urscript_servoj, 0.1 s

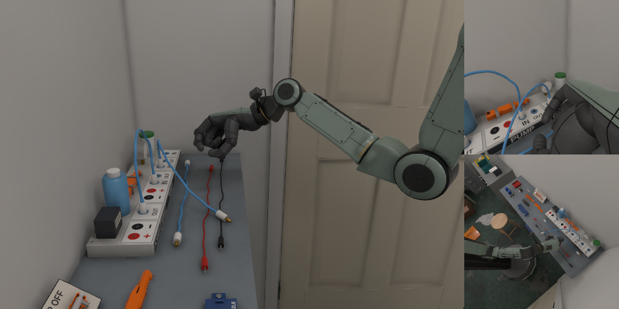R joints 8 6 108 29 -65 19, 654 65 112, 23 61 -76, 96 -25 9, 11, tips 22 35 129, 23 78 130, 8 52 90, -13 48 80. Torso joints 695. Base. Camera 106 768 467, 51 -77 -37, -84 -55 0
servoj([0.1459, 0.0974, 1.8922, 0.5091, -1.1382, 0.3259])
rq_move(230)
set_thumb([0.022, 0.035, 0.129])
set_index([0.023, 0.078, 0.130])
set_middle([0.008, 0.052, 0.090])
set_ring([-0.013, 0.048, 0.080])
set_torso([0.695])
set_base([0.000, 0.000, 0.0000])

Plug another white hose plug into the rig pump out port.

servoj([0.1726, 0.1103, 1.8699, 0.6046, -1.1904, 0.2037])
set_middle([0.008, 0.053, 0.089])
set_ring([-0.013, 0.049, 0.079])
set_base([0.000, 0.000, -0.0003])
